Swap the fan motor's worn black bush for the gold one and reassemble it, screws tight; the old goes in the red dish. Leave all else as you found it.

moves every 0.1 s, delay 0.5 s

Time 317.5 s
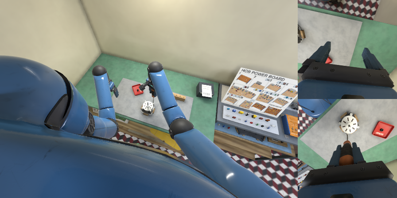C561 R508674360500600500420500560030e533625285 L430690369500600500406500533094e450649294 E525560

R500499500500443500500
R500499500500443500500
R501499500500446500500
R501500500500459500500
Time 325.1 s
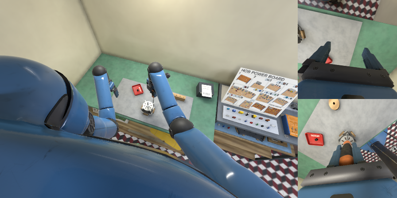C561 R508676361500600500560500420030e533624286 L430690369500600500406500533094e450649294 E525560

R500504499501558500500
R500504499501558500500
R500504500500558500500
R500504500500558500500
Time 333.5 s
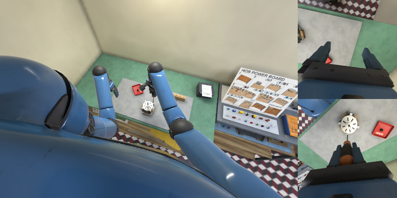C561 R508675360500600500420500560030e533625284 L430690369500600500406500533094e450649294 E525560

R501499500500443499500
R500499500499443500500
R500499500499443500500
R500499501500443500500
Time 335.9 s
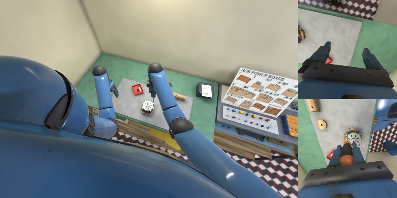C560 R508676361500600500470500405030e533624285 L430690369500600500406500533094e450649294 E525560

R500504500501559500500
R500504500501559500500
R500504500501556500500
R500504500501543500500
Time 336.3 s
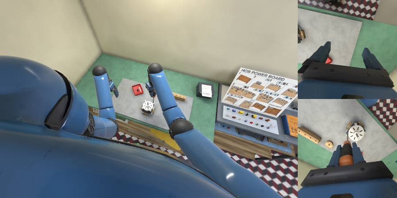C561 R508676360500600500408500462030e533625285 L430690369500600500406500533094e450649294 E525560

R500504500500529500500
R500500501500490500500
hold
hold
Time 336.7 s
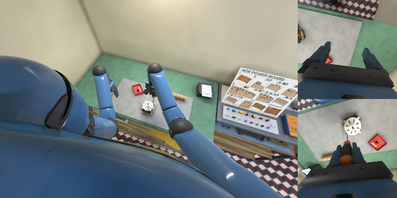C561 R508676360500600500411500546030e533624285 L430690369500600500406500533094e450649294 E525560

hold
hold
R500501500501515500500
R500503500501529501500
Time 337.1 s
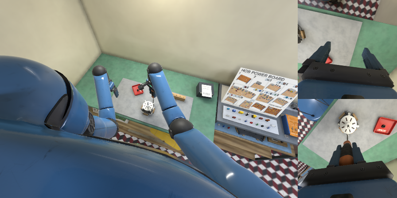C561 R507676360500600500428500570030e532624285 L430690369500600500406500533094e450649294 E525560

R500503500501531500500
R500503500501528500500
R500503500501518500500
R501503500500508500500
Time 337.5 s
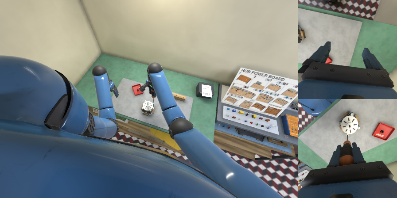C561 R507676360500600500427500568030e532624285 L430690369500600500406500533094e450649294 E525560

hold
hold
R501499500
R501494500
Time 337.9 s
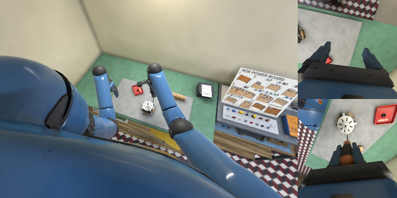C561 R507676360500600500460500592030e532625285 L430690369500600500406500533094e450649294 E525560

R501490500
R500487501501497500500
R499493499500477500500
R498497499500457500500
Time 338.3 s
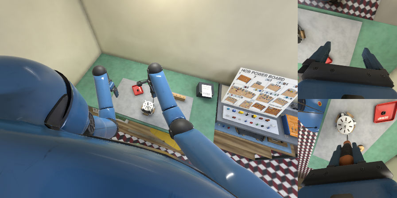C561 R507676360500600500462500592030e532625285 L430690369500600500406500533094e450649294 E525560

R496499501500449500500
R494500502499448500500
R493500502499447500500
R492499503500447500500
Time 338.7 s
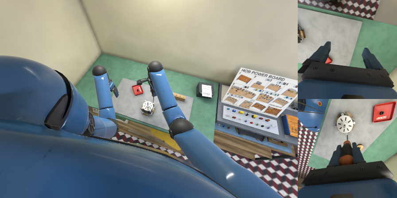C561 R508673360500600501457499590030e532625285 L430690369500600500406500533094e450649294 E525560

R491499503500448500500
R490499503500447500500
R489500503500447501500
R489500504500447500500
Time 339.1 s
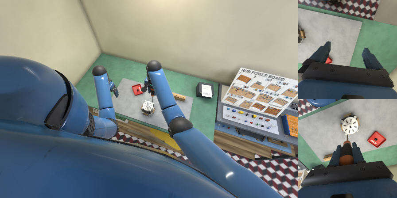C561 R506673361500600500406500534030e532623286 L430690369500600500406500533094e450649294 E525560

R490499505500448500500
R490499504500448500500
R490499504500447500500
R491499503500447500500
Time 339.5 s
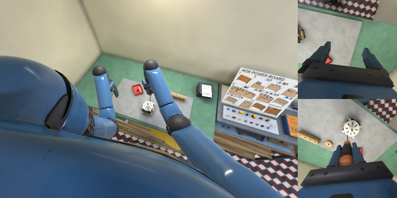C561 R501673362500600500410500455030e529621287 L430690369500600500406500533094e450649294 E525560

R492499503500447500500
R494499502500447500500
R495499502500447500500
R497500501500448501500
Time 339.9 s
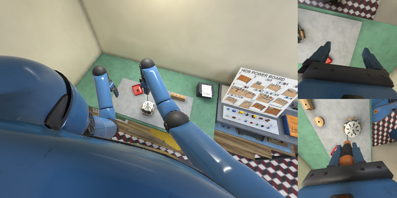C561 R497673364500600500470500405030e527617290 L430690369500600500406500533094e450649294 E525560

R498502500500448500500
R499505500500451500500
R500507500500469500500
R501509500
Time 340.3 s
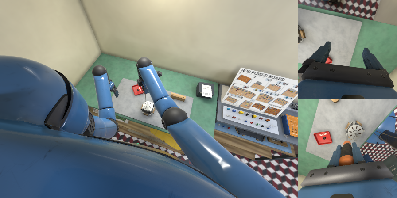C561 R494673365500600500549500413030e524613292 L431690369500600500406500533094e450649294 E525560

R500506500
R500505499500500500500
hold
hold
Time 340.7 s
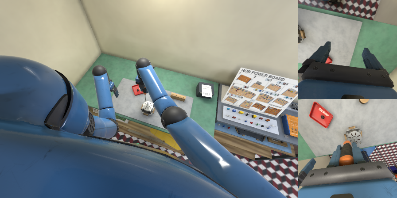C561 R493674366500600500595500468030e524612292 L430690369500600500406500533094e450649294 E525560

R501504500500525501500
R501504499500549501500
R501504499500556500500
R500503499500557500500
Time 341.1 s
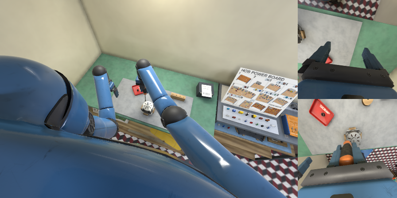C560 R493675366501600500596499472030e523611293 L430690370500600500406500533094e450649294 E525560

R500503499500558500500
R500503498500557500500
R500503499500557500500
R500503499500558501500
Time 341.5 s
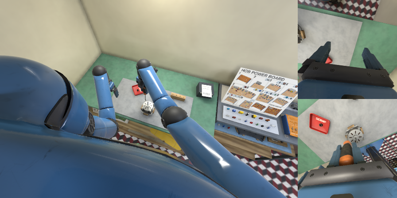C561 R493676366500600500573500432030e524612293 L430690369500600500406500533094e450649294 E525560

R499503499500557501500
R499503499500557500500
R499503499500557500500
R499503499501557501500
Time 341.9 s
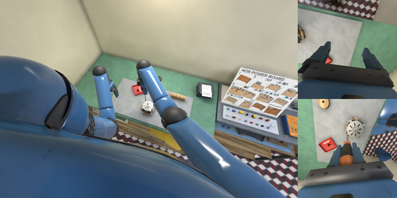C561 R493676366500600500496500400030e524612293 L430690369500600500406500533094e450649294 E525560

R499503500501558501500
R499503500500558500500
R499503501500557500500
R499503501501557500500
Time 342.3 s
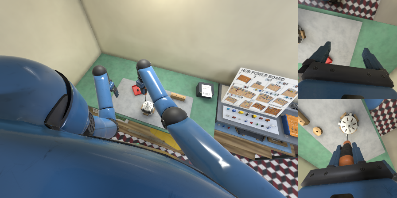C561 R493676366500600500421500438030e524612292 L430690369500600500406500533094e449649294 E525560

R499503501501558500500
R500503501501558500500
R500503501501558500500
R500503501501557500500
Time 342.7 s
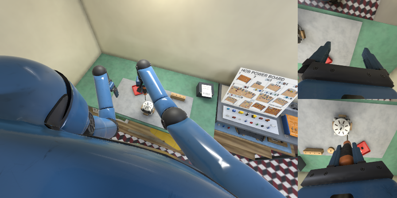C560 R493676366500600500402500520030e524612292 L430690369500600500406500533094e450649294 E525560

R501503501501557500500
R501503501501553500500
R501499500501534500500
R500495500501508500500
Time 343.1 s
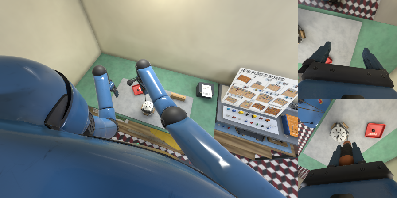C561 R493676366500600500452500588030e523612293 L430690369500600500406500533094e450649294 E525560

R500494500500478500500
R500496499500455499500
R500499499500445500500
R500500499499443500500
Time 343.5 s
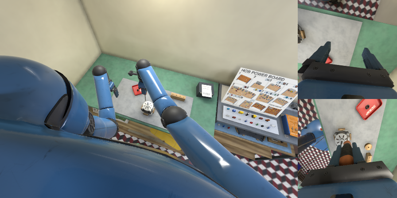C561 R493676366500600500529500596030e524611293 L430690369500600500406500533094e450649294 E525560

R500499499499444500500
R500499499500444500500
R501500499500443500500
R501499499500443500500
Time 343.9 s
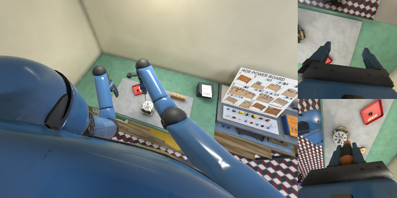C561 R493674365500600501487499599030e524612292 L430690369500600500406500533094e450649294 E525560

R501499499500443500500
R500500499499443500500
R500500500499443500500
R501499501500443500500
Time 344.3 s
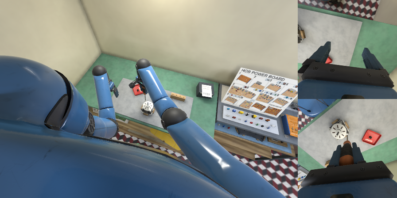C561 R493674365500600501416500554030e524613291 L430690369500600500406500533094e450649294 E525560

R501499500500443500500
R501499500500443500500
R500499500500443500500
R500499500500444500500
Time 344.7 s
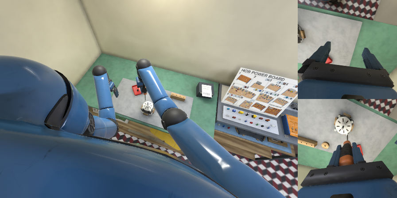C561 R493674365500600500405500470030e524613292 L430690369500600500406500533094e450649294 E525560

R500499500500443500500
R500500501500443500500
R500500501500443500500
R500500500499443500500
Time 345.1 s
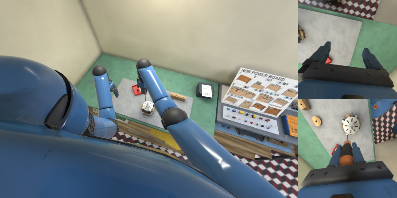C561 R493674365500600500462500407030e524613292 L430690369500600500406500533094e450649294 E525560

R500500500499443500500
R500500500500447500500
R500503500500468500500
R500507499500489500500
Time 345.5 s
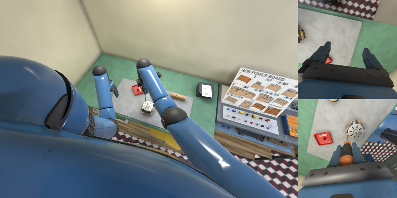C561 R493674366500600500546500411030e524612292 L430690369500600500406500533094e450649294 E525560

R500506500
hold
hold
hold
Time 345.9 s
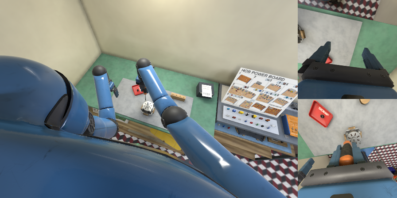C561 R493675366501600500596499471030e524611293 L430690369500600500406500533094e450649294 E525560

R501504499500525500500
R501504499500549500500
R501504499500557500500
R501504499500558500500
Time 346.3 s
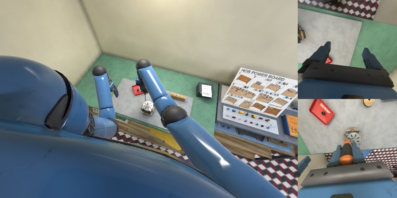C560 R493676366500600500597500476030e524611293 L430690370500600500406500533094e450649294 E525560

R500504498500558500500
R500504498500558500500
R500504499500558500500
R500504499500558500500
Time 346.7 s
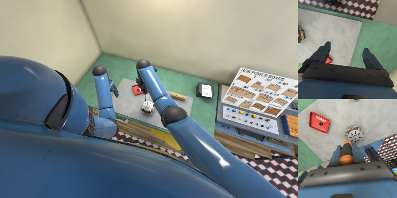C561 R493676366500600500582500443030e524611293 L430690369500600500406500533094e450649294 E525560

R499504499500558500500
R499504499501558500500
R499504499501558501500
R499504500501558501500
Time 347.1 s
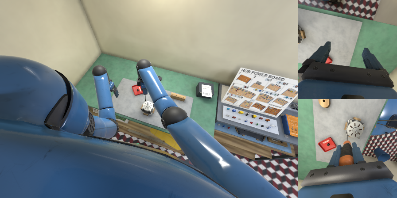C561 R493676366500600500498500400030e524612293 L430690369500600500406500533094e450649294 E525560

R499504500500558501500
R499504501500558501500
R499504501501558500500
R499504500501558500500
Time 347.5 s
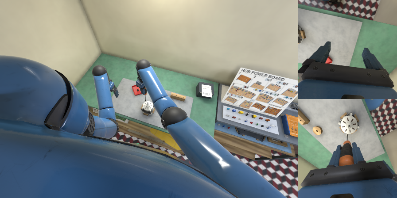C561 R493676366500600500422500437030e524612292 L430690369500600500406500533094e450649294 E525560

R500504501501558500500
R500504501501558500500
R500504501501558500500
R500504501501558500500
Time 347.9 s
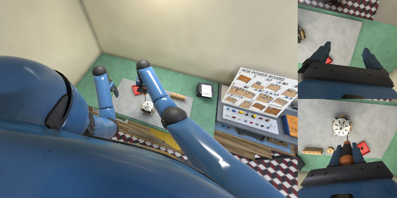C561 R493676366500600500402500519030e524612293 L430690369500600500406500533094e449649294 E525560

R501504501501558500500
R501503501501554500500
R501499501501533500500
R501495500501508500500
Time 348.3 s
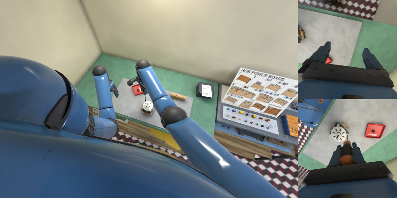C560 R492676366500600500452500587030e523611293 L430690369500600500406500533094e450649294 E525560

R500494500500479500500
R500497499500455500500
R500499498500445500500
R500500498500443500500
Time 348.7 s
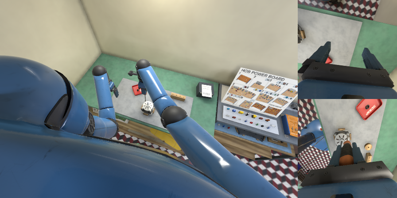C561 R493676366500600500528500596030e523611293 L430690369500600500406500533094e450649294 E525560

R500499499500444500500
R500499500499444500500
R500500500499443500500
R500499500500443500500
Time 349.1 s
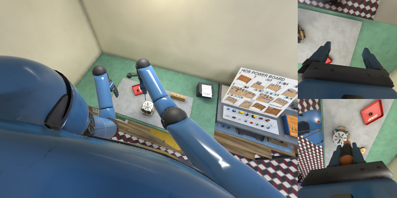C561 R493674366500600501486499599030e524612292 L430690369500600500406500533094e450649294 E525560

R501499499500443500500
R501499499500443500500
R501500499500443500500
R501500500500444500500
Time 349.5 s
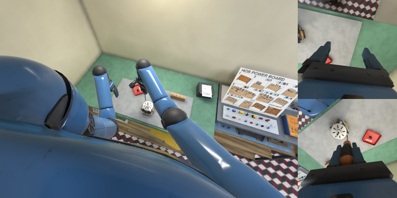C561 R493674365500600500416500554030e524613292 L430690369500600500406500533094e450649294 E525560

R501499500500443500500
R500499500500443500500
R500500500499443500500
R500499500499443500500
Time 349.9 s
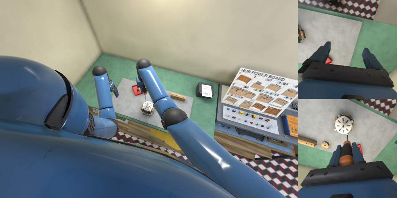C561 R493674365500600500405500470030e524613292 L430690369500600500406500533094e450649294 E525560

R501499501500443500500
R501500500500443500500
R500500500500443500500
R499499500500444500500
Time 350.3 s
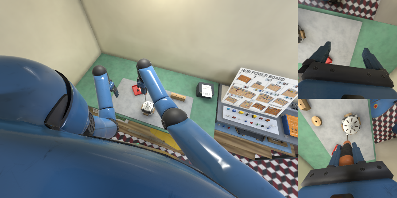C561 R493675365500600500462500408030e524613291 L430690369500600500406500533094e450649294 E525560

R499499500500444500500
R500500500500447500500
R500504500500467501500
R500508500
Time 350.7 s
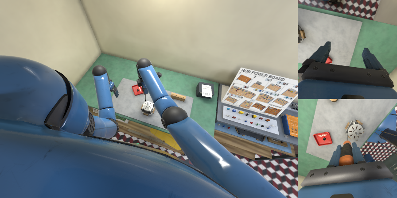C561 R493675366500600499547499412030e524612292 L430690369500600500406500533094e450649294 E525560

R500506500500498500500
hold
hold
hold
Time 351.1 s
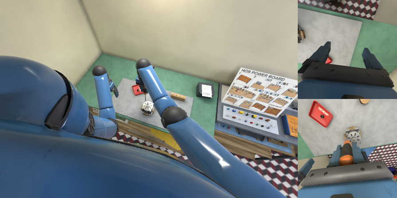C561 R493675366501600500596499471030e524612292 L430690369500600500406500533094e450649294 E525560

R501504499500525500500
R501504499500549500500
R501504499500557500500
R501504499500558500500
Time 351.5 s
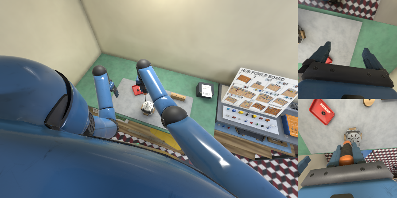C560 R493676366500600500597500476030e524611293 L430690369500600500406500533094e450649294 E525560

R500504499500558500500
R500504499500558500500
R500504499500558500500
R500504499500558500500
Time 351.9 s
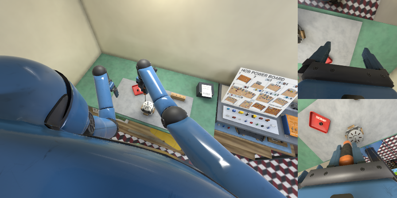C561 R493676366500600500576500435030e524612293 L430690369500600500406500533094e450649294 E525560

R500504499500558500500
R499504499500559501500
R499504499501558501500
R499504499501558500500
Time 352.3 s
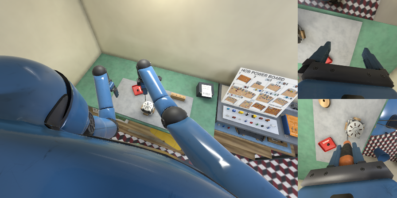C561 R493676366500600500499500400030e524612293 L430690369500600500406500533094e450649294 E525560

R499504500500558500500
R499504501500558501500
R499504500501558501500
R499504500501558500500
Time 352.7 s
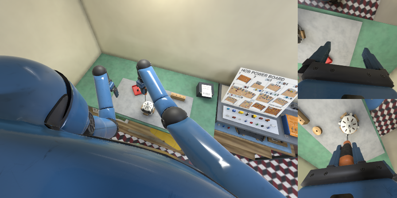C561 R493676366500600500422500437030e524612293 L430690369500600500406500533094e449649294 E525560

R500504501501558500500
R500504501501558500500
R500504501501558500500
R500504501501558500500
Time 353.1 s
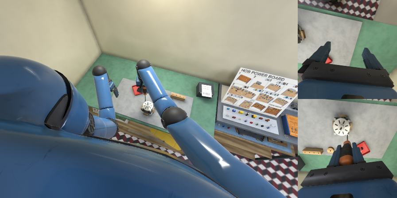C561 R493676366500600500402500519030e524612293 L430690369500600500406500533094e450649294 E525560

R501504501501558500500
R501503501501554500500
R501499501501534500500
R501495500501509500500
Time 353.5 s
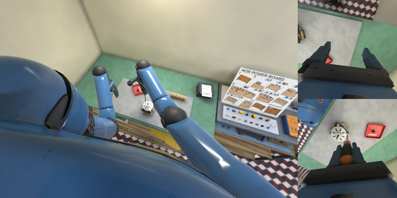C560 R493676366500600500451500587030e524612293 L430690369500600500406500533094e450649294 E525560

R500494500500479500500
R500497499500455500500
R500499499500445500500
R500500499500444500500
